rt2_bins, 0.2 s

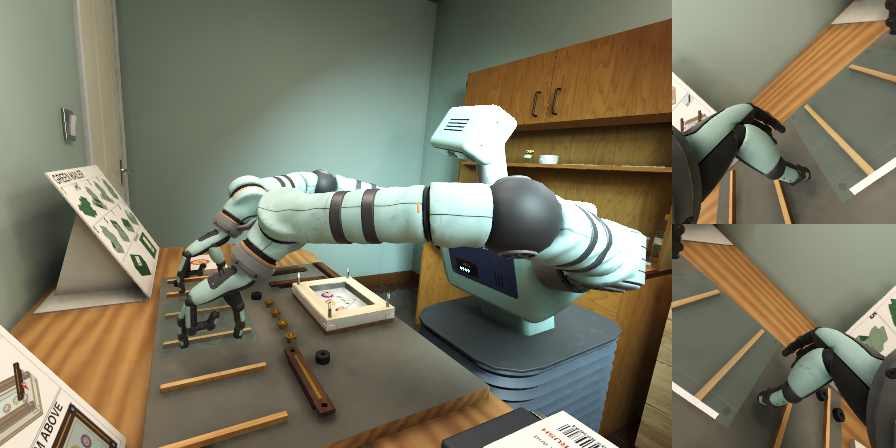R 747 -158 874, 1 10 -99, 100 0 1, 41, tips 13 3 105, 13 76 106, 5 37 62. L 747 47 874, 1 -10 -100, -100 0 -1, 40, tips 13 -3 105, 13 -75 105, 5 -37 62. Base. Camera 783 514 1131, -43 -88 -19, -90 43 5

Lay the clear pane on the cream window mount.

0 127 128 123 128 128 128 126 128 128 128 128 128 128 128 128 128 127 128 123 128 128 128 127 128 128 128 128 128 128 128 128 128 128 128 128
